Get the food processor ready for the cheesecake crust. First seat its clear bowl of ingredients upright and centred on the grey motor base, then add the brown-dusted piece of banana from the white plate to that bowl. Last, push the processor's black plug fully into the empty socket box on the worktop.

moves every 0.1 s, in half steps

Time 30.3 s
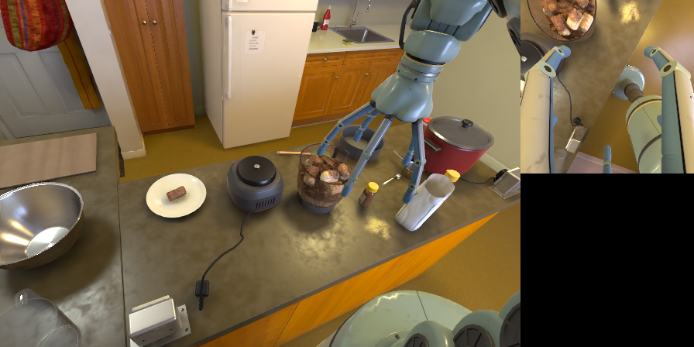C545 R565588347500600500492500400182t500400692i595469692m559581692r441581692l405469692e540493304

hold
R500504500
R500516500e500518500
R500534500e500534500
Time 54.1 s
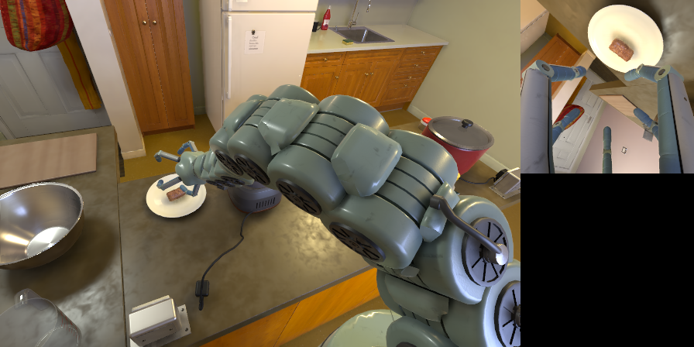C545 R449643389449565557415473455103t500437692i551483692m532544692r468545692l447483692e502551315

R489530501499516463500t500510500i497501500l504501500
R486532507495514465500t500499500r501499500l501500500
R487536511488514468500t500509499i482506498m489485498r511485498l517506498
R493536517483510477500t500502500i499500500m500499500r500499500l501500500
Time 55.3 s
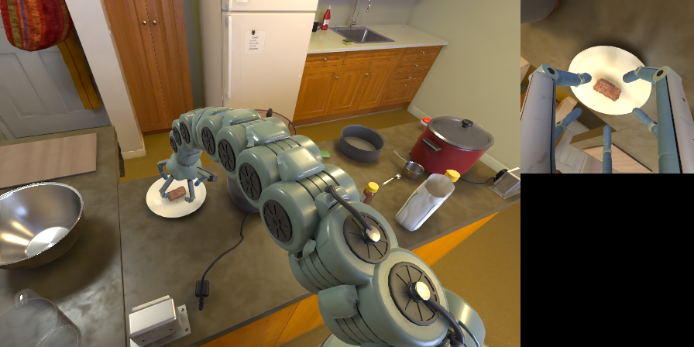C545 R448664394474592531406485468092t500448692i549484692m531542692r469542692l450484692e495564334

R500502500
hold
hold
R498500499
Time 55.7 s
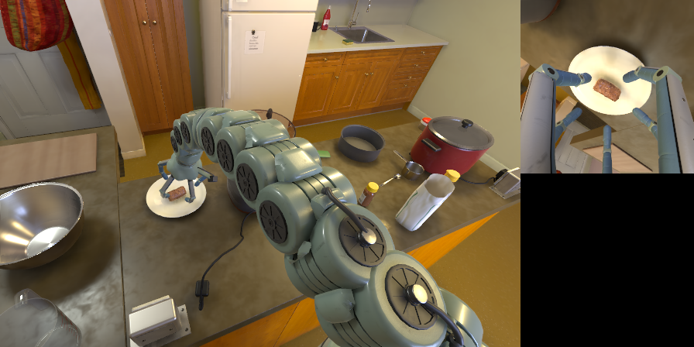C545 R449665394474592531406484469092t500448692i549484692m531542692r469542692l450484692e495565334

Rt500502500i498501500m499499500r501499500l502501500
R494508507500498500500m499498500r501498500
R486520513502496499500t500506499i491503499m495493499r505493499l509503499
R478532521504494499500t500503500i497501500m498497500r502497500l503501500
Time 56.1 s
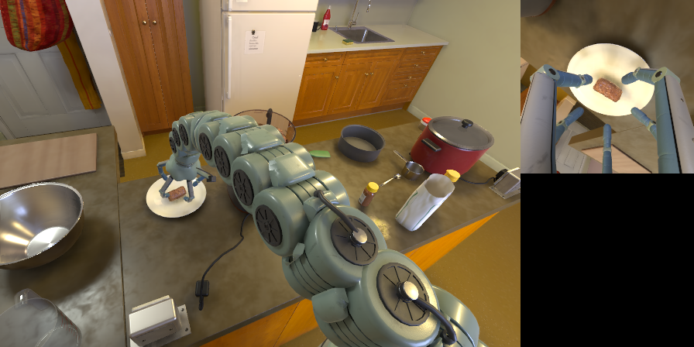C545 R447667396474592531407485467082t500452691i544486691m528538691r472538691l455486691e493568334

R473538524504494499500t500504499i495502499m497496499r503496499l505502499
R475540524504496501500t500500501i502499500m501501500r499501500l499500500
R479538524504496501500t500499500
R485536519t500499500
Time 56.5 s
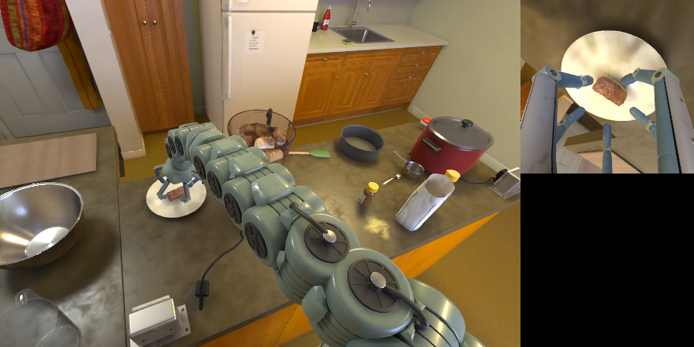C545 R442675401474591532408486463082t500453692i544486691m528538691r472538691l456486691e490581336

R488534515
R489532512
R491524510t500502500i499500500m499499500r501499500l501500500
R497520505t500507500i493502500m496494500r504494500l507502500
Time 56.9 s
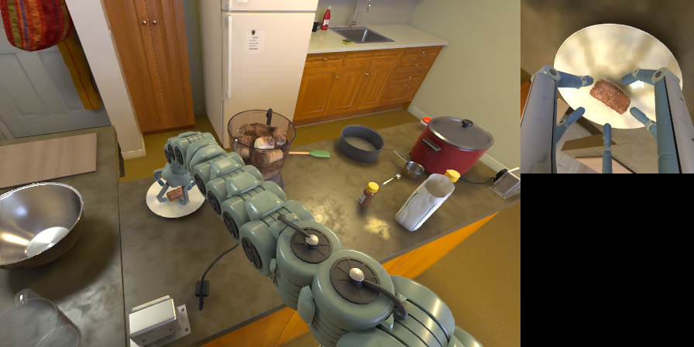C545 R440681403473591532408486463082t500453691i545486691m528538691r472538691l456486691e489592337

R497508505t500512500i489504500m493491500r507491500l511504500
Rt500512500i489504500m493491500r507491500l511504500
R502504501t500510500i490503500m494491500r506491500l510503500
Rt500502499i497501499m496495499r502498499l502501499
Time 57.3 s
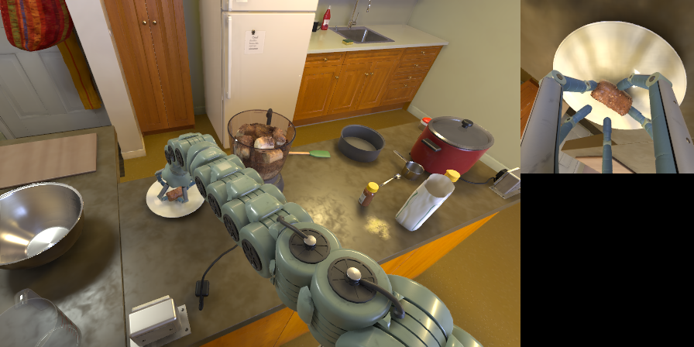C545 R440682404473591532408486463061t500463692i534489692m523532692r481527691l469490691e489594337

Rt500506498i492503498m492489497r504495498l506502498
Rt500506497m492489496
R500502500t500512498i491503498m491488497r505493498l508503498
hold
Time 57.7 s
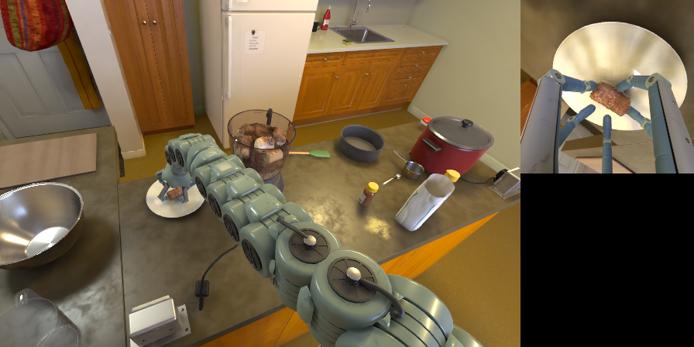C545 R440682404473591532408486463054t500464691i531490691m522530691r485521689l476492689e489594337

R501494498t500511498
R503474495t500509498
R508450494
R514424495499504502500
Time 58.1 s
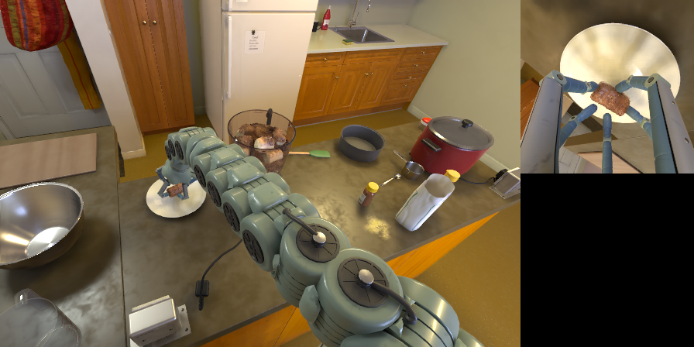C545 R441676403473591532408486463051t500465691i530490690m521529691r486519688l478493688e489587337

R522414493498508499500
R528398497498510499500t500509498m491490497
R531390500496512501500m491490497
R535390501496512501500m491490497
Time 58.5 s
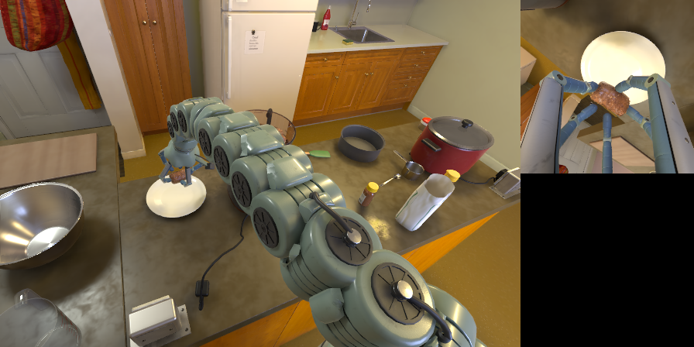C545 R446658402474591533406484470050t500465691i530490690m521529691r486519688l478493688e493566335

R532388502496512499500m491491497
R533386500496514499500m491491497
R535390499496514499500m491491497
R535388501496514499500m491491497
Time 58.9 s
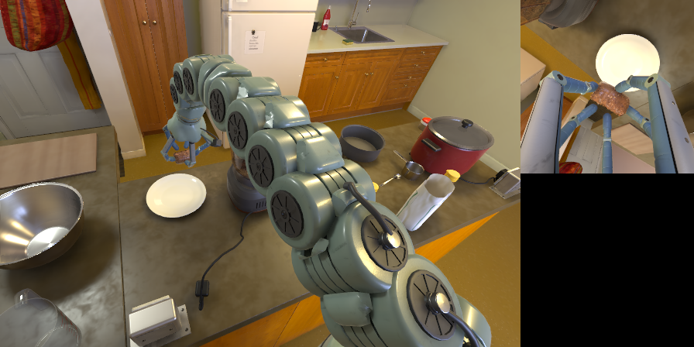C545 R454632402477591534404483479050t500465691i530490690m521529691r486519688l478493688e499549333

R539390502496514499500m491491497
R542390507496514501500m491491497
R551394509496516501500m491491497
R563408511496518499500m491491497
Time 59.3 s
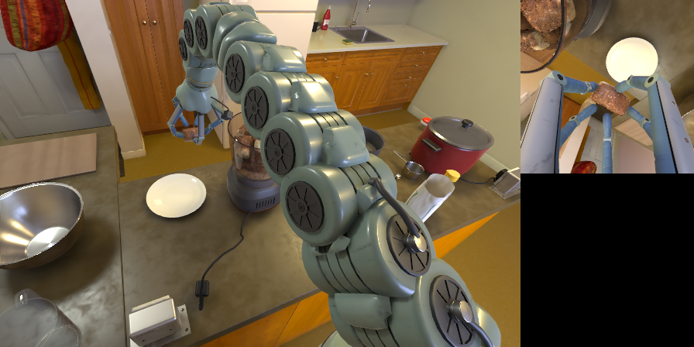C545 R462613402479592534402482488050t500465691i530490690m521529691r486519688l478493688e504537331

R574418517496520499500m490491497
R588432527496522501500i495502499m490491497e541480519
R599454532494522500500m490491497
R606474536494522500500m490491497
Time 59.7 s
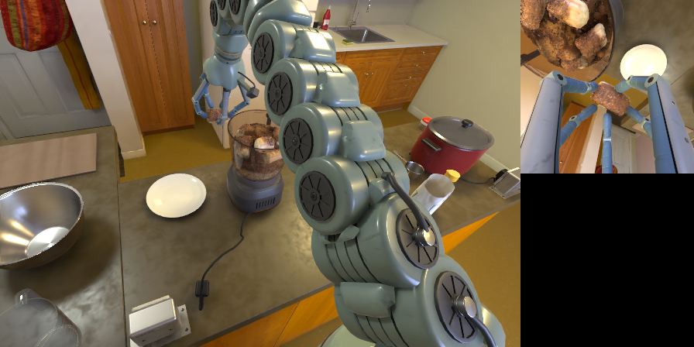C545 R482598408484593534402481505050t500465691i530490690m521529691r486519688l478493688e513531333

R608490539494522500500m490491497
R607500541496522501500m490491496
R601510539496520501500m490491496e552518538
R588516534496518501500m490491497e550518536
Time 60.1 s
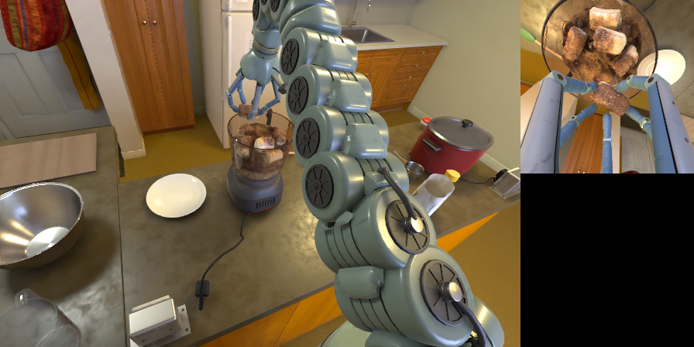C545 R504599416488594532404480520050t500465691i530490690m521529691r486519688l478493688e523535340

R569526529494514498500i496502499m490492497e542522536
R541540523494508498500m490492497e531526533
R521548516494504498500m490492497e520528528
R508546510494502498500m490492497e511528521
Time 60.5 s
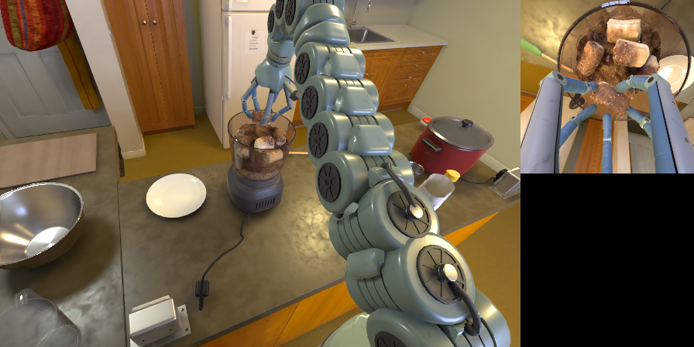C545 R512607420490595529405482527050t500465691i530490690m521529691r486519688l478493688e530540347

R500534508m490492497
R499516504m490492497
Rm490492497
Rm490492497
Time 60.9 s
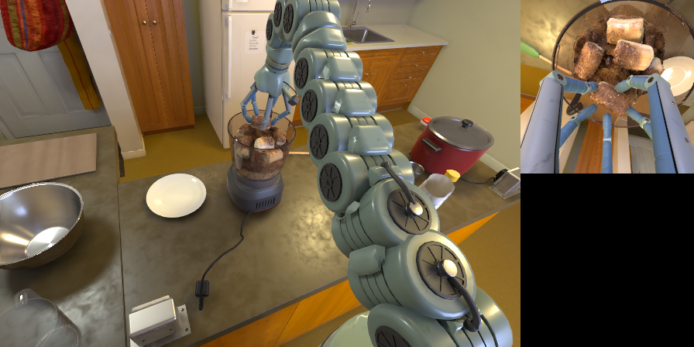C545 R512610421491596528405483527050t500465691i530490690m521529691r486519688l478493688e530542349

R500500500m490492497
Rm490492497
R500504500i497501499m490492497
R500508500m490492497
R500512500498500499500m490492497
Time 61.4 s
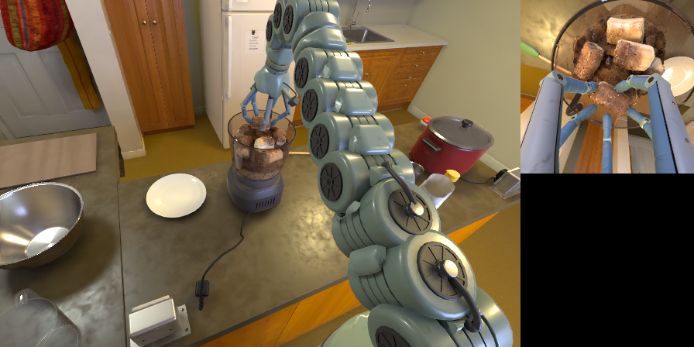C545 R512611421491596528405483527050t500465691i530490690m521529691r486519688l478493688e531542349

R500510500i497501500m490492497
R500512500m490492497
R501512498m490492497
R501512498m490492497
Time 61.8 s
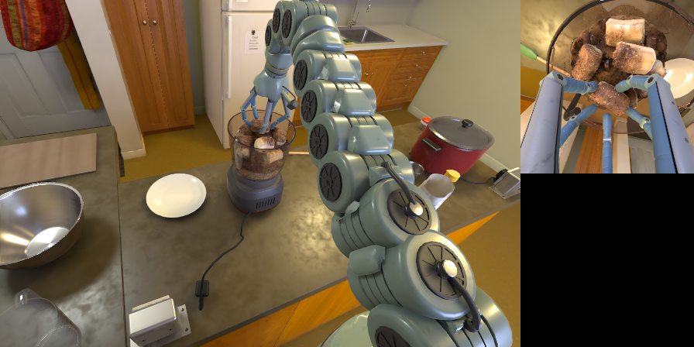C545 R512614420491596527405483527050t500465691i531490691m521529691r486519688l478493688e530543349

R499510502m490492497
R499512502m490493497
R500510500m490493497
Rm490493497
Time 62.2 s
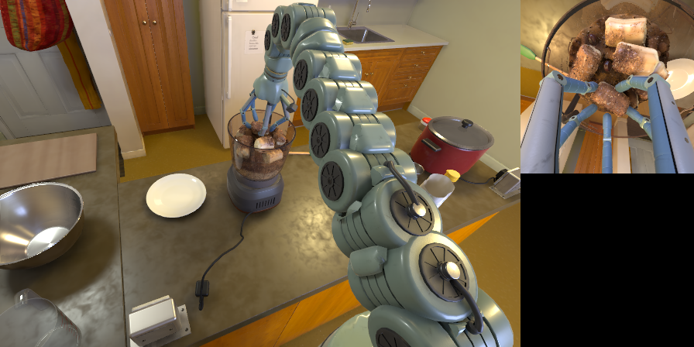C545 R512616421491596527405483527050t500465691i531490691m521529691r486519688l478493688e530543349

Rm490493497
Rm490493497
Rm490493497
Rt500507498m491494498
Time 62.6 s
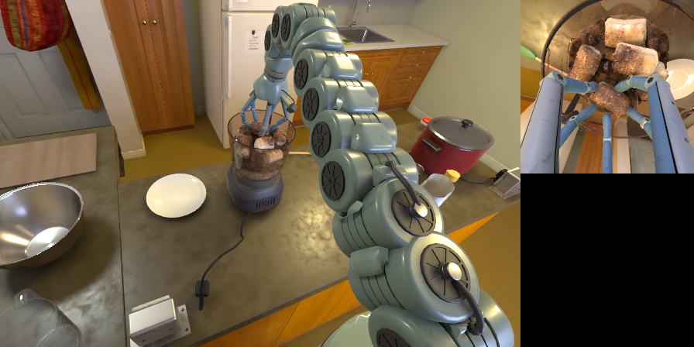C545 R512616421491596527405483527050t500465691i530490691m521529691r486519688l478493688e530543349

Rt500503499i499500500m496497499
Rt500499500i501500500m500501500
Rt500499500r499501500l499500500
Rt500498500i502499500m501501500r499502500l498499500
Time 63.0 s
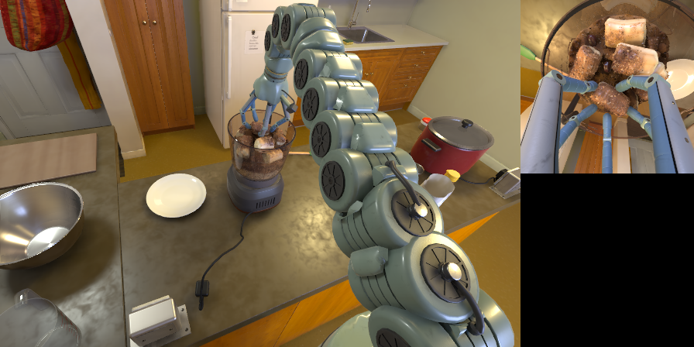C545 R512616420491596527405483527053t500464691i531490691m522530691r486519688l478493688e530543349

Rt500498500i503499500m501502500r498503500l497499500
Rt500496500i505498500m503504500r496505500l494498500
Rt500491500i510497500m506508500r491513502l485495502
Rt500493500i512496500r491513502l484495502
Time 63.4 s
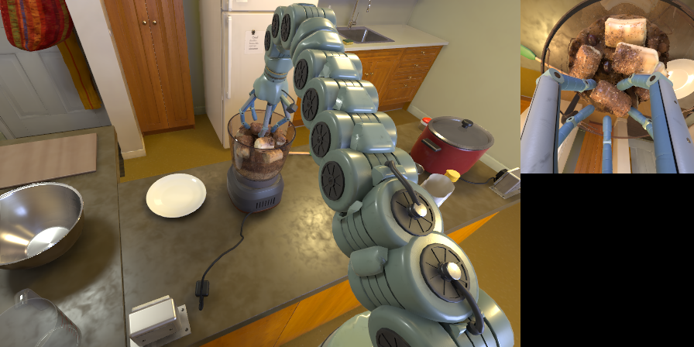C545 R512616421491596527405483527061t500460691i534489691m524533691r483524688l473491688e530543349

Rt500496500i512496500m502503500r493510502l488496502
Ri510497500l494498501
R502504501500500500500m499498501
Ri506498501r499501501
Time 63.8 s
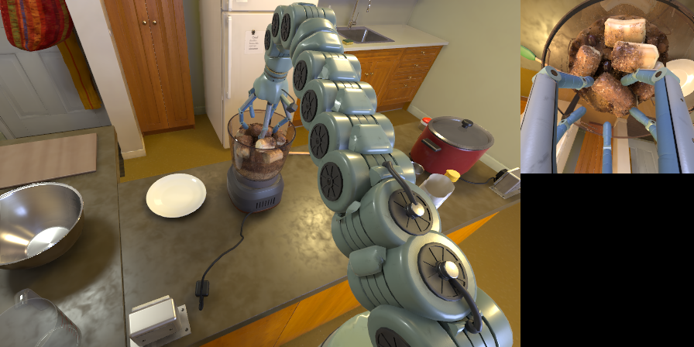C545 R512616420491596527405483527078t500455691i544486691m527538691r474535691l458486691e530544349

hold
Ri504499501
Ri502499501
hold
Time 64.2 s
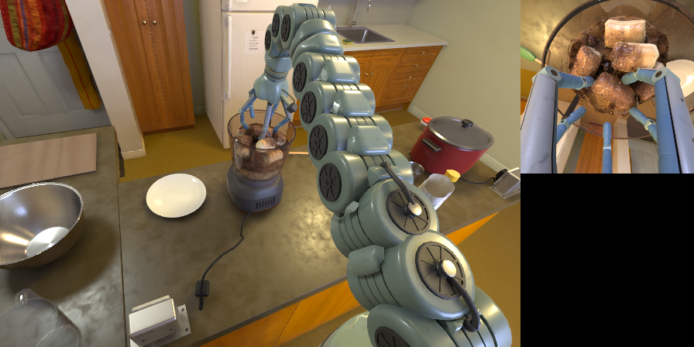C545 R512616420491596526405484527078t500455691i546485692m526536692r474536692l458486691e530544349

Ri501500500
hold
R500488500i500500499
R501468496504500501500i499500500
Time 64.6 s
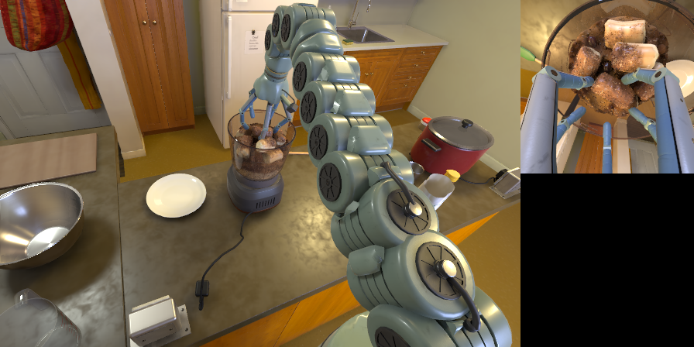C545 R512616420491596526405484527078t500455691i546485692m526536692r474536692l458486691e530544349

R501438490506500502500
R501414480506502502500i499500500
R490424458501514502500t500506500i495502500m496495500r504495500l505502501
R471448430493530502500t500512500i490503500m493491500r507490500l511503501
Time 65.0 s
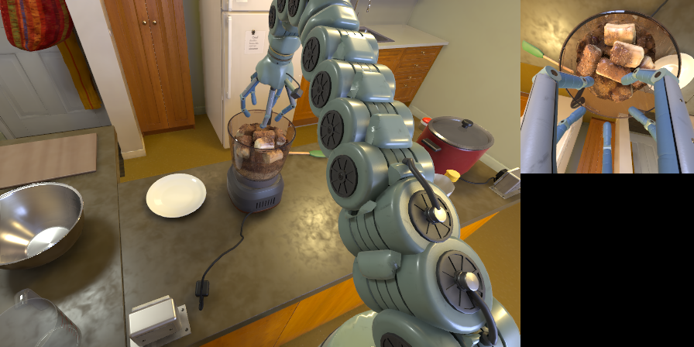C545 R512603418490595530406482528078t500455691i545485692m526536692r474536692l458486691e531532342

R456478408485542500500i488504500l510503500
R449498402480550499500t500505500i495502500r503495500l505502500
R449508402478552498500
R447508401480552499500t500505499i494502498m496494498r504494498l508502498
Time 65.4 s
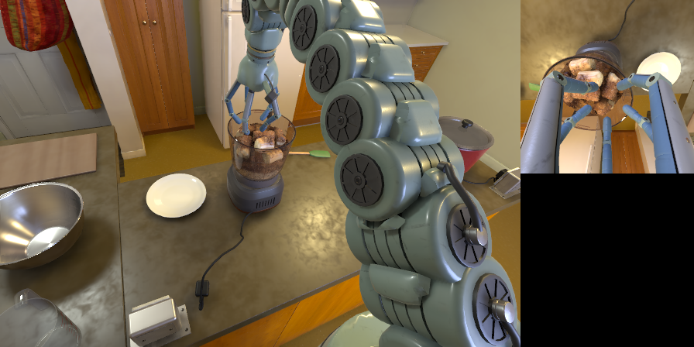C545 R504599398498598522419485557055t500466691i534489692m520527692r480527692l467489692e523522331

R448512399477552500500t500501500i497501500m500499500r500499500l501500500
R450514400477552500500
R449518404480554499500r498503501
R448526406480558497500
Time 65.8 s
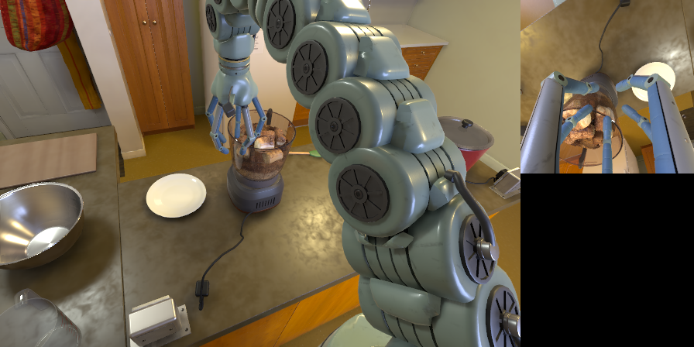C545 R493602374504600506450496587053t500467691i532490692m519526692r481526692l469490692e515520324

R452540409479562492500
R456554414480566489500
R458568423483568485500
R461578430484570481500
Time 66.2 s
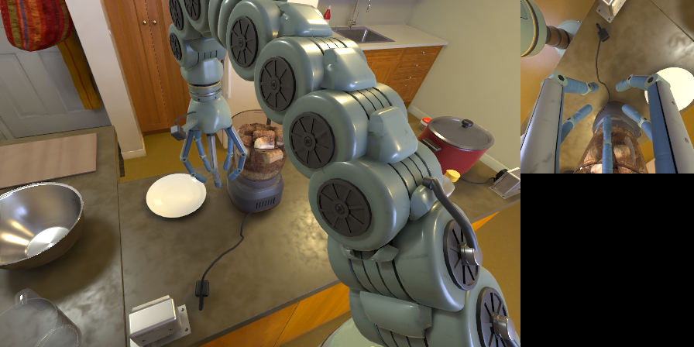C545 R485611357510599492488509599053t500467691i532490692m519526692r481527692l469490692e505525322

R466590439485570479500
R471596447485570477500
R474600450486570476500
R475602454488570474500e460592527
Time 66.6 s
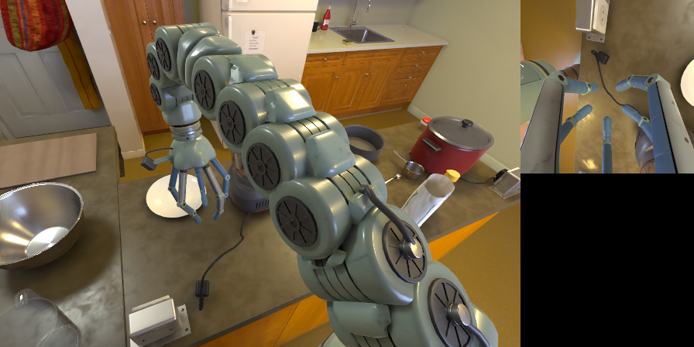C545 R478632342518595473545517588053t500467691i532490692m519526692r481527692l469490692e494542326

R474598458490566475500
R480590459490562477500
R484574465491550481500e489570520
R488552476493538488500e499546518
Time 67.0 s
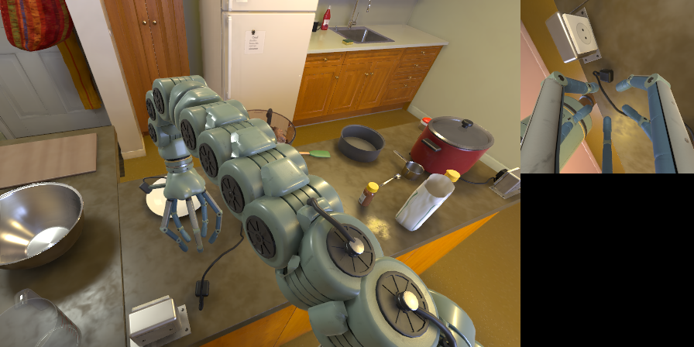C545 R474649334519589459577512562053t500467691i532490692m519526692r481527692l469490692e488560330

R495528486497522495500
R496512493
R498502499500502500500
hold
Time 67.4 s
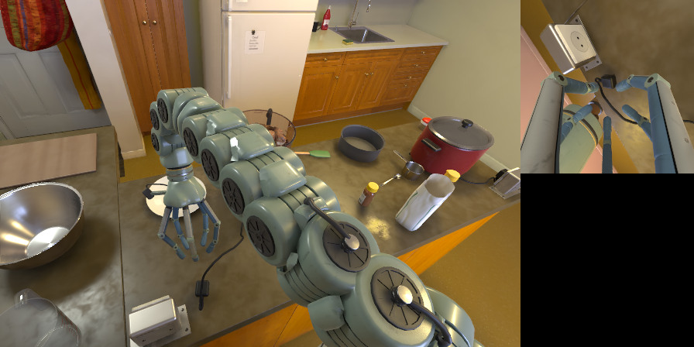C545 R473654331517587455586510551053t500467691i532490692m519526692r481527692l469490692e488563331

R500500500
hold
Ri499500500m499499500r500499500l501500500
R499512502t500502499i496501499m497497499r502497499l504501499
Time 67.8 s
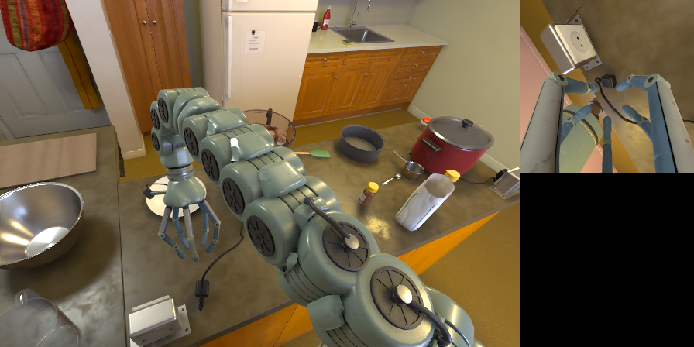C545 R473654331517587454586510551053t500467691i532490692m519526692r481527692l469490692e488563331

R499530504498502499500t500507498i490503497m494491497r506491497l510503497
R499548504496504499500t500502499i497501499m498498499r502498499l503501499
R498562506494506498500t500505500i493502499m496495499r504495499l506502499e502564523
R499566502494506498500t500497502i505498502m504505502r497505502l495498502e502566523
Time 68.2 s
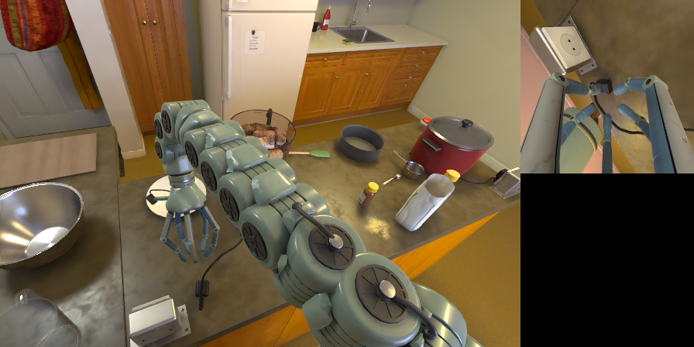C545 R472661331517586452587510549042t500471690i525492690m515521690r484521690l475492690e488572334

R502566501494504498500e501566519
R501558496496500499500e499554510
R505554489496498499500
R504542485496498499500
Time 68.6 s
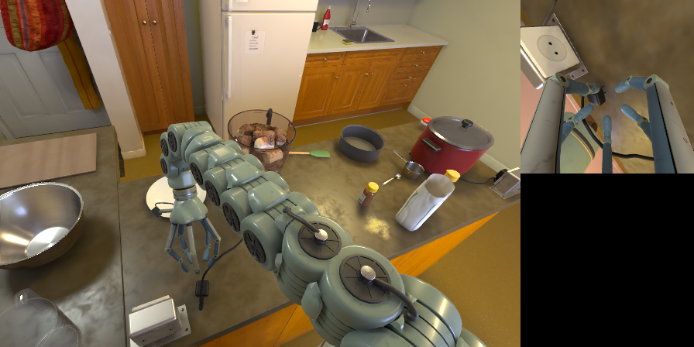C545 R473675330518584448587511547050t500469692i530490692m518525691r482525691l471491691e488585337

R506536479495498497500
R508526477495500495500
R509518482496504493500
R508508484496506493500e503508503
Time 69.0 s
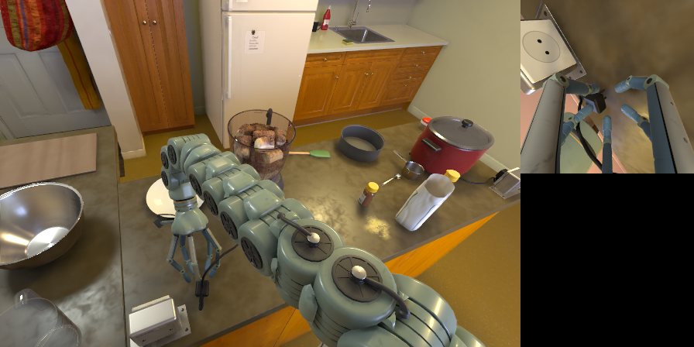C545 R474681326520581446588510547050t500469692i530490692m518525691r482525691l471490691e487591336

R507506487498506493500e505504505
R506504491499504496500e505500505
hold
hold
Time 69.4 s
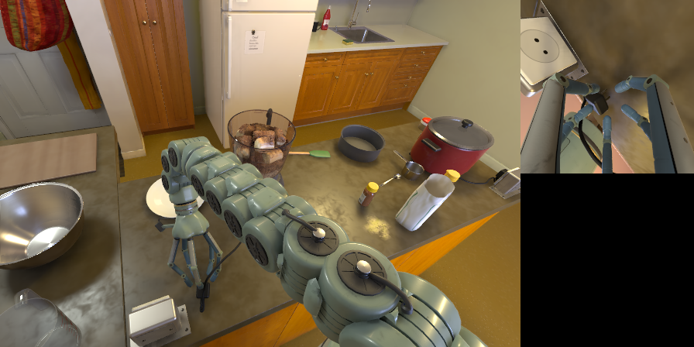C545 R476681324522580444589507544050t500469692i530490692m518525691r482525691l471490691e488592337

hold
R498498499
hold
R500500500
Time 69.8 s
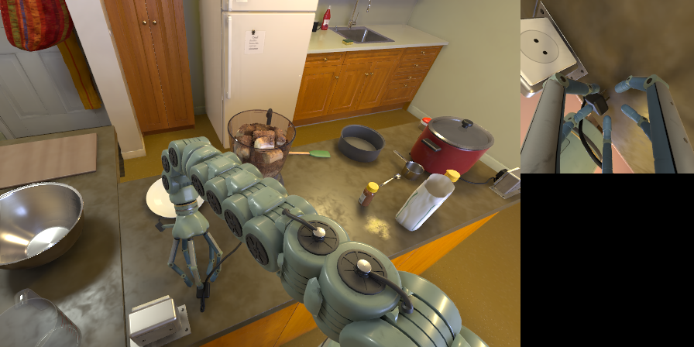C545 R476682324522580444590507544050t500469692i530490692m518525691r482525691l470490692e488592337

Rt500501500i499500500m500499500l501500500
R501500498500498500500t500504499i496501499m498497499r502497499l504501499
R501498496499496502500t500508497i490503497m494492497r506492497l510503497
R502498494501492502500t500508498i490503497m493491497r507491497l511504497
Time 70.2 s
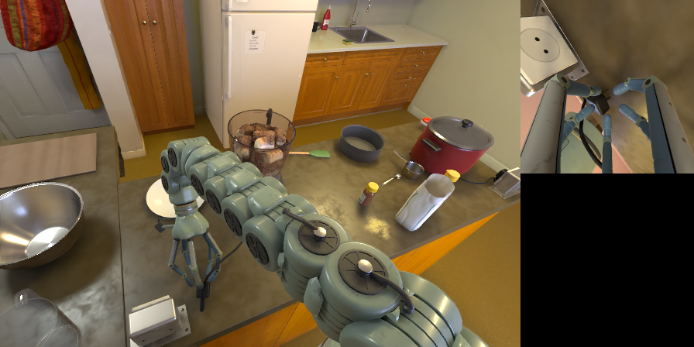C545 R476681323522580444589508546037t500475690i523492690m515520690r485520690l476492690e487591336

R503500495501492502500t500498501i502499501m501501501r499501501l499500501
R502500492501492502500r496505503l495498502
R502500492501492504500r495507503l494498502
R500500492501490504500r498502501l497499502
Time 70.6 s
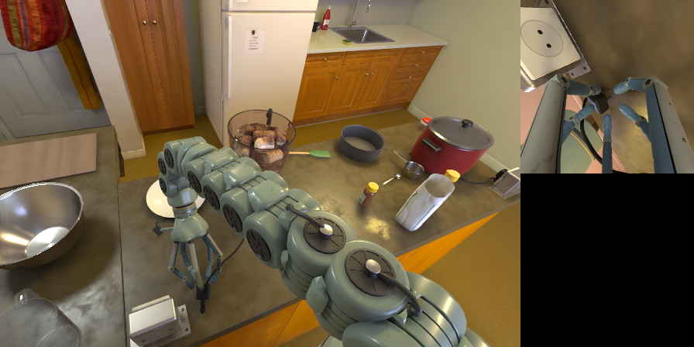C545 R476681322524581446585509551045t500472691i527491691m517523691r482524692l472491692e487588335

R502498492499492502500l499500500
R502498494501492502500l501500499
R502498494501492504500
R500498494501492504500l501500500
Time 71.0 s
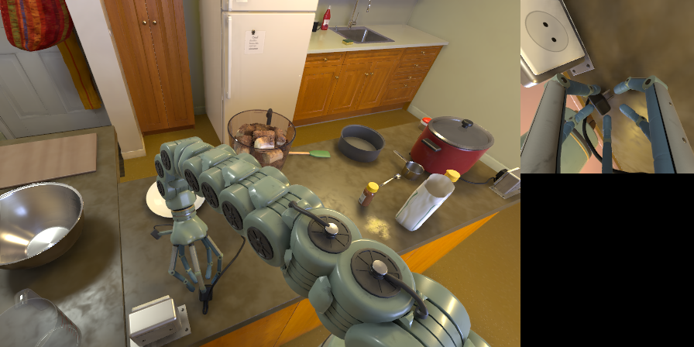C545 R477681321525582448582511556046t500471691i527491691m517523691r482524692l472491691e486585334

R502500494501492504500
R502500492501490502500
R503498490501490502500
R500498494501492502500r501499499
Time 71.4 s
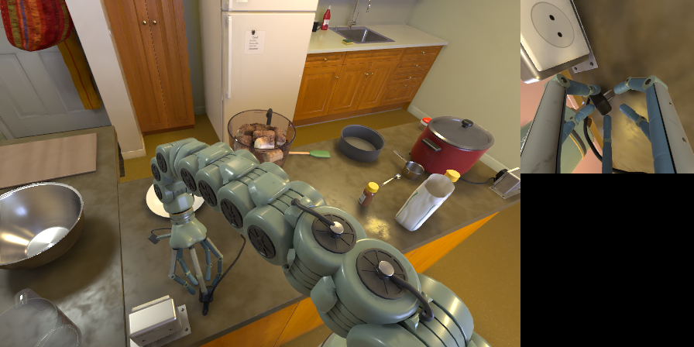C545 R477681319527583450578512561046t500471691i527491691m517523691r482524692l472491692e485583332

R501498496501494504500
R501500498499496504500
R501500498
hold
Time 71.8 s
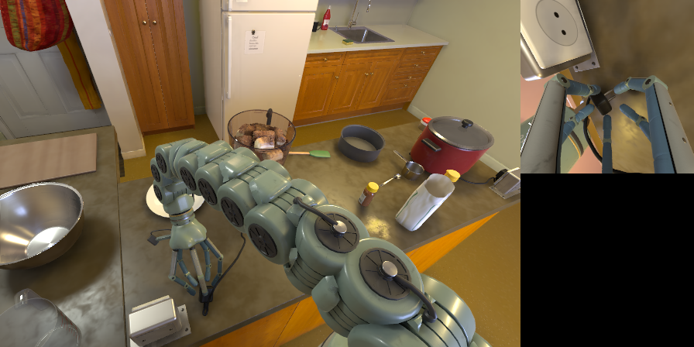C545 R477681319526583451576514564045t500471691i527491691m517523691r483524691l472491692e485581331

hold
R504498499503500505500
R510498501505500512500
R515498500506500518500
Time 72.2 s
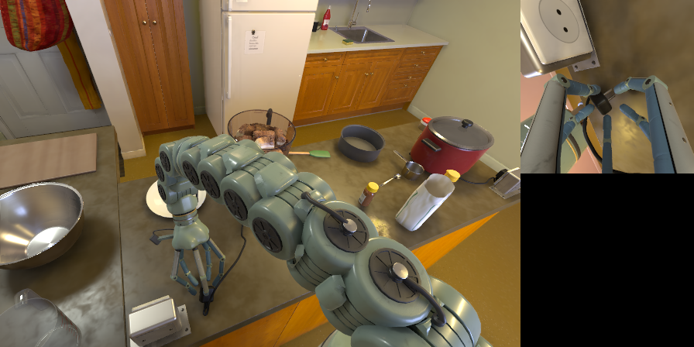C545 R478681319522585453575516564045t500471691i527491691m517523691r483524691l472491692e486577331

R517500498505502520500
R515498500507502520500
R515498500507502520500
R510500501506502518500
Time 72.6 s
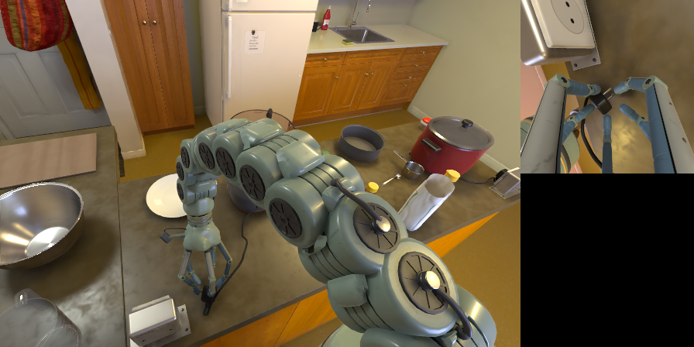C545 R481681319508589456573525564045t500471691i527491691m517523691r483523691l472491692e494569331

R511500497504502516500
R507498496505502514500r500500501
R505498495505500512500
R504500493505500512500
